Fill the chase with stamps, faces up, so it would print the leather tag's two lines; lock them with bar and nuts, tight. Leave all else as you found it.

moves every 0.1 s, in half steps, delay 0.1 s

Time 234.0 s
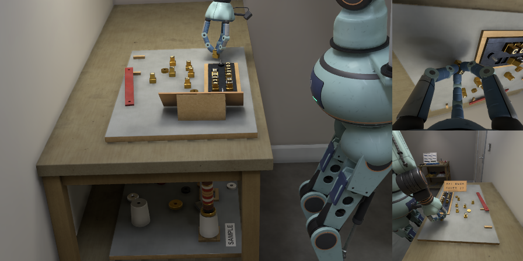C529 R511668686487596476453472416007t500494646i513507647m488506647e555535669

R500506500
hold
hold
hold
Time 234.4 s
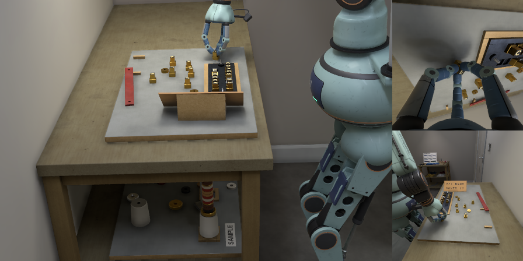C529 R511669686487596476453472416007t500494646i513507647m488506647e555536670

Ri495499498m505499498
Rt500499500i499500500m501500500
Rt500498500i502501500m498501500
Rt500495500i504502500m496502500
Rt500487500i509505499m491506499
Rt500487500i508505499
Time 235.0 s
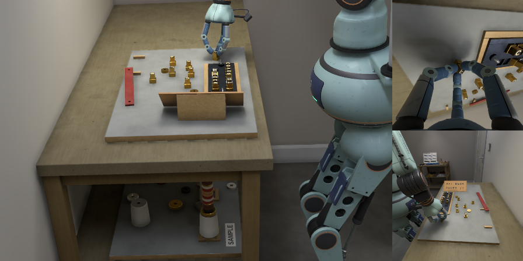C529 R511669686487596476453472416017t500488646i517509647m484508647e555536670

Rt500490501i503502500m497503500
hold
hold
hold
Ri499500500
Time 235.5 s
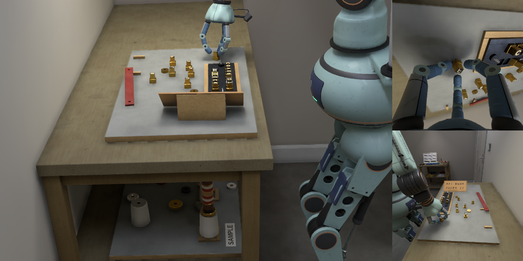C529 R511669686487596476453472416028t500478647i519511647m481511647e555536670

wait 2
R501494502
R501486502
R503478503
R501476504
R501480504
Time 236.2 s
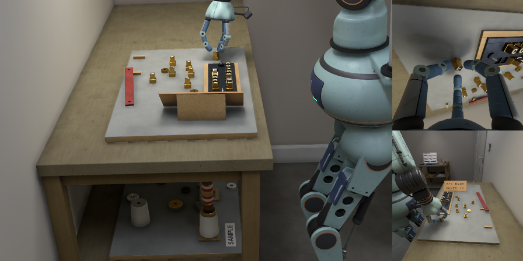C529 R512665687486596476453472416028t500478647i519511647m481511647e557533668

R503484503
R501490502
hold
hold
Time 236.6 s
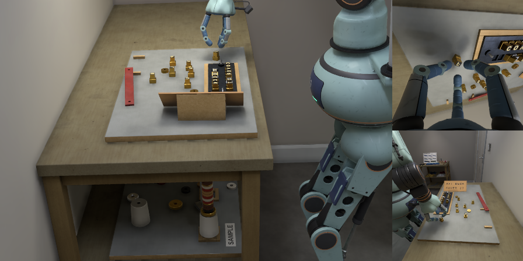C529 R512662687486596476453472416028t500478647i519511647m481511647e559532668

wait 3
R500498500
R500496500
R500492500
R500490500t500501500i499500500
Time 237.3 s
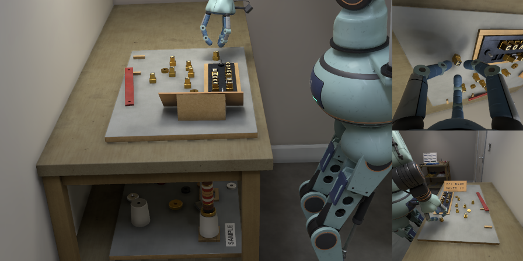C529 R512662687487596476453472416028t500478647i519511647m481511647e559532667

R499490496t500504498i495497498m505497498
R499492486503496500500t500502500i498499500m503498500
R496494464507490499500t500503499i496498499m504498499
R496498441512482498500t500504499i495497498m504497498
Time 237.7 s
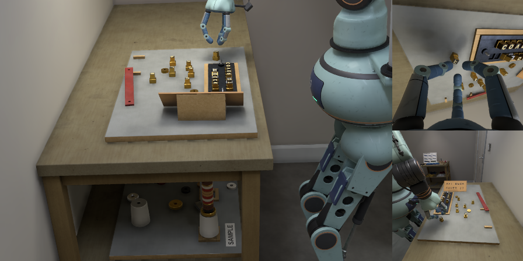C529 R512660685487596477454473415022t500481646i517510646m483510646e560531666

R491500417517474496500t500499500i500500501m499500500
R490500400522468495500i502501501
R489498390522464495500
R491498388521464493500t500499501m499501501
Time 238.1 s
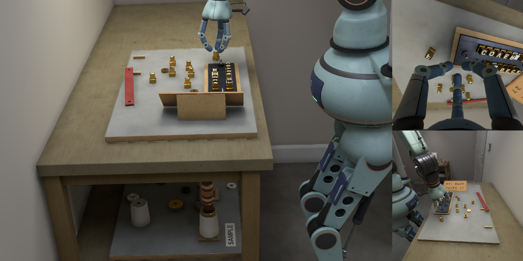C529 R510660664495599490476489404022t500480646i516509647m483509646e559526650

R491500401518468493500
R493502423513474494500
R496500449509482495500
R497500471504490499500
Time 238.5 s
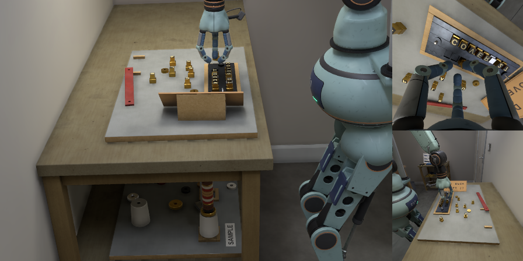C529 R509660648500600501494501400023t500480647i517510647m483510646e558526641

R498500488
R500500497500500500500
hold
hold
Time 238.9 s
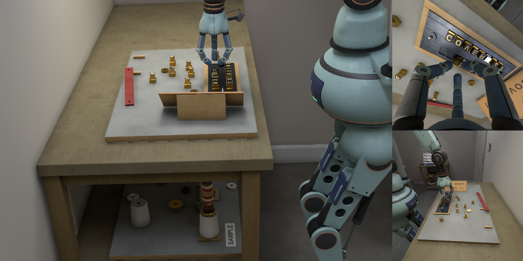C529 R508660645500600502497502400023t500480647i517510647m483510646e558526638

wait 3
R500506503
R500512503499500498500
R498520501
R500524500
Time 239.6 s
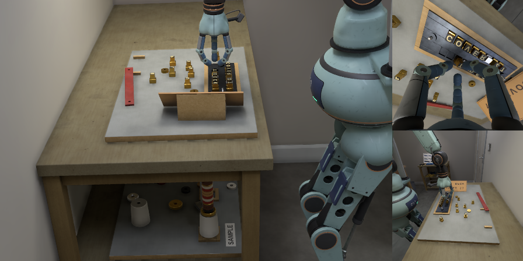C529 R508662646501600502497502400023t500480647i517510647m483510646e555527639

R500524500
R501520502
R500514500
R500508500
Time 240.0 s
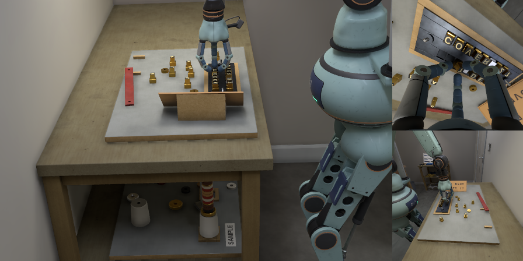C529 R508666646501600502497502400023t500480647i517510647m483510646e552529639

R500504500
hold
Rt500506500i496497500m504498500
hold
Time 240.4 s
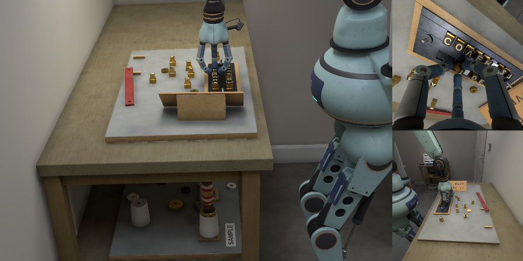C529 R508667646501600502497502400022t500481647i517510647m483510646e552530639

Rt500506500i495497500m504498500
Rt500506500i495497500m504497500
Rt500506500i499500500m501500500
Rt500506500m500501500
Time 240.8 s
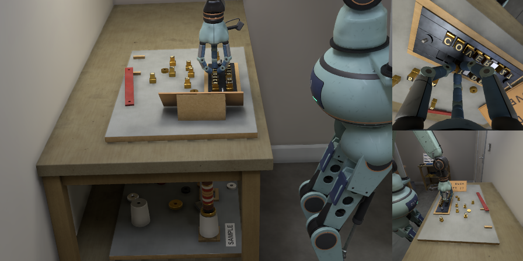C529 R508667646501600502497502400011t500489647i513507648m486507647e552529639

Rt500506499i500501499m500501499
Rt500502499i495498498m504498498
Rt500503497i491495496m509495496
Ri490495496
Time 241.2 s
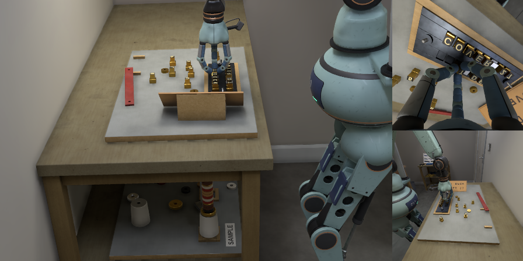C529 R508667646501600502497502400008t500493646i513507647m487507646e552530639

Rt500503498i492496496
Rm507498497
Ri492498497
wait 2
R500498500
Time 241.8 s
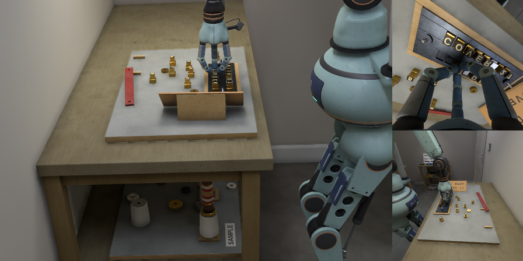C529 R508667646501600502497502400007t500493646i512506647m487506646e552530639

R500494500
R500490500
R500488500i491497496
R500484500m508498497
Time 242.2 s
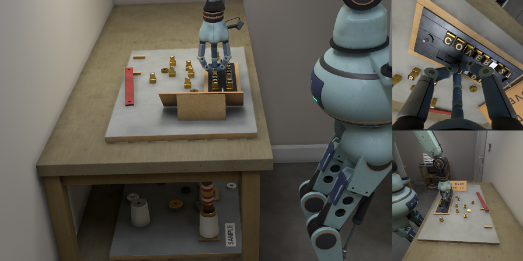C529 R508666646501600502497502400007t500493646i512506647m487506646e553529639

R500482500
R500486500
R500490500t500502499
hold
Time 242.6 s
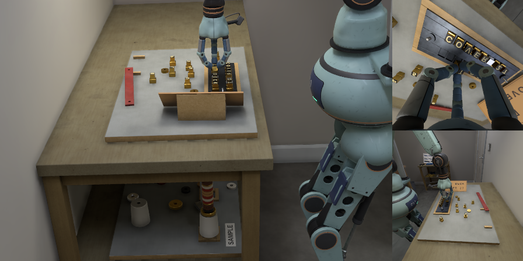C529 R508663646500600502497502400007t500493646i512506647m487507647e555527639

hold
hold
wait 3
R493500501500498500500
R482500500497496500500
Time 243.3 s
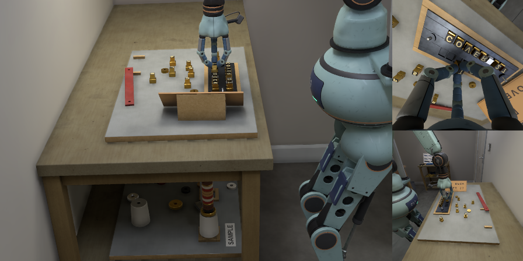C529 R508662646501600502498502400007t500493646i512506647m487507647e555527639

R462500498492492499500
R441500497487488497500
R423500498485484497500
R412500497482480497500
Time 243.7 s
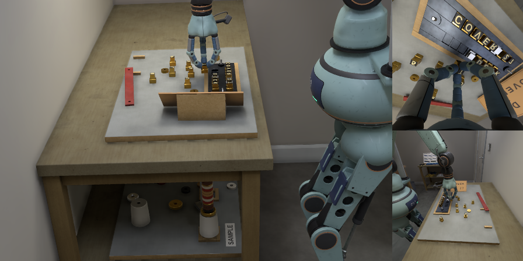C529 R496662645503600493506493400007t500493646i512506647m487507647e549532641

R411500496480480498500
R417500496482484500500
R433500498486486501500t500501499
R452502498488490502500i490498495
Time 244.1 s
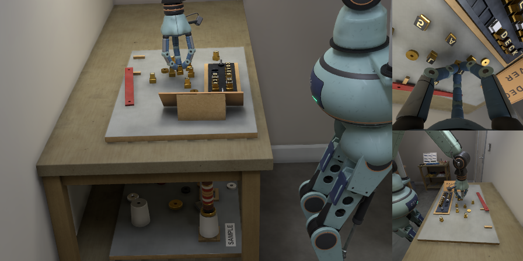C529 R480662644506598482517481403007t500493646i512506647m487507647e540540644

R473506499493494501500
R490510500
R497512500t500502500i491498496m509498496
R500514500
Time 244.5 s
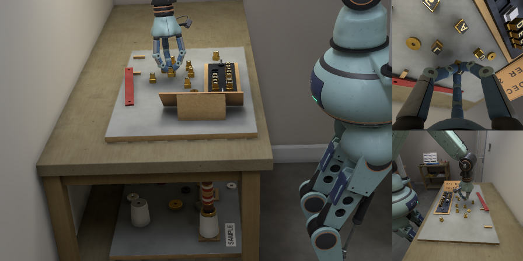C529 R475664644506597478521477405008t500493646i512506647m487506647e535546645

R500512500
R500506500
R500502500
hold
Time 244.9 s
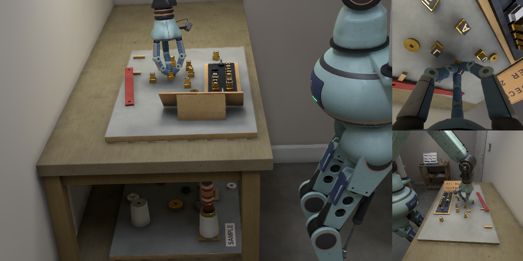C529 R475666644506597478521477405007t500493646i512506647m487506647e535547645

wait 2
R502504499
R502510499
R502512499
R500510500
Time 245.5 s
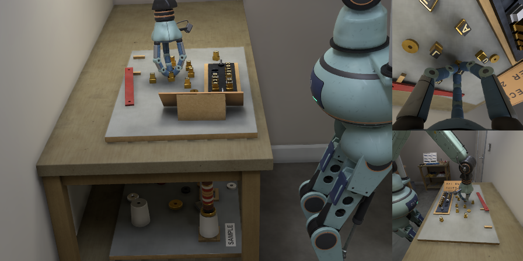C529 R475668644506597478521477405007t500493646i512506647m487506647e534548645

R500508500
R500506500
hold
hold
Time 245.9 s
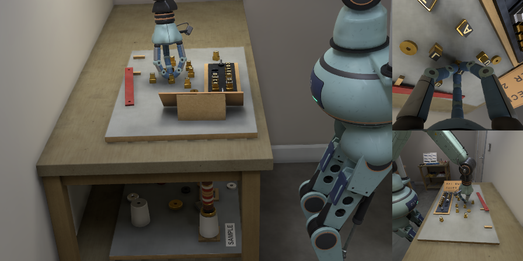C529 R475669644506597478521477405007t500493646i512506647m487506647e533548646

Rt500501499
hold
Ri493498497m507498497
Rt500501500i498499499m502500499
Rt500499500i501501500m499501500
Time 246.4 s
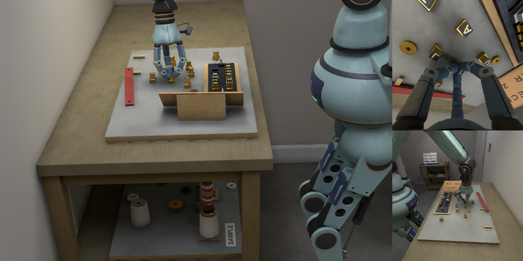C529 R475669644506597478521477405008t500493646i512506647m487506647e533548646

Rt500497500i503502500m497502500
Rt500495500i504503500m496503500
Rt500487500i508506499m491506499
Ri505504500m495504500
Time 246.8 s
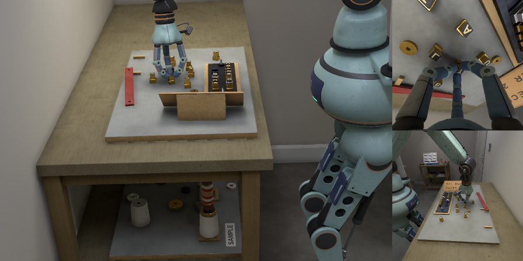C529 R475669644506597478521477405015t500489646i515508647m484509647e534548646

Rm498502500
Ri500501500
Rt500498501
hold
hold
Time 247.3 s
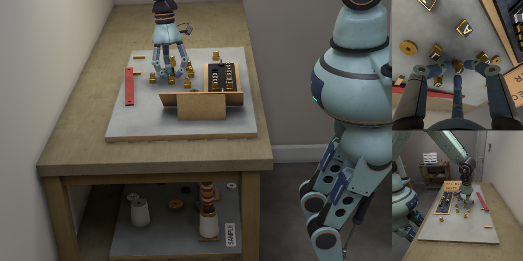C529 R475669644506597478521477405029t500478647i519511646m480511647e534548646

R501494502
R500486503
R500478503
R498476504
R500478503
